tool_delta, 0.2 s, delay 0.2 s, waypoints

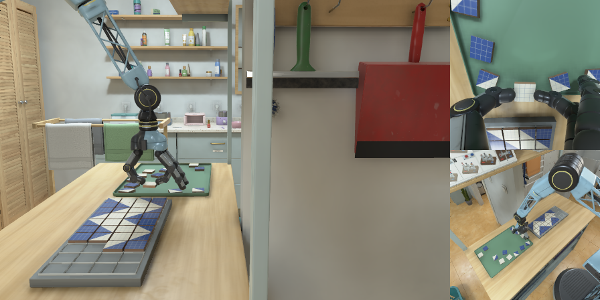R -241 326 1189, 1 100 0, 100 -1 -6, 32, tips 0 -29 158, 30 107 170, 0 26 160, -30 109 169. Camera 364, 0 18 98, 100 0 0

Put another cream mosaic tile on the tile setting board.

R430504470499500500485t500503499i500500500m500496499r500496502
